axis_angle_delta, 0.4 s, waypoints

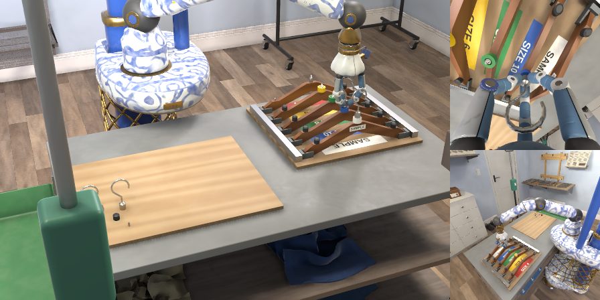R 452 485 123, 0 0 -100, 100 -4 0, 10, tips 0 -13 146, 13 6 146, -10 6 146. Base. Camera 1873 -360 921, -82 28 -51, 33 94 -2

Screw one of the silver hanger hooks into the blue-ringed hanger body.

position: 0.0 0.0 0.0; rotation: 0.00 0.00 -1.00 46.8; gripper: 0.0; thumb: 0.0 0.8 -0.3; index: -1.1 -0.3 -0.5; middle: 0.8 -0.7 -0.5
base: 0.0 0.0 0.0
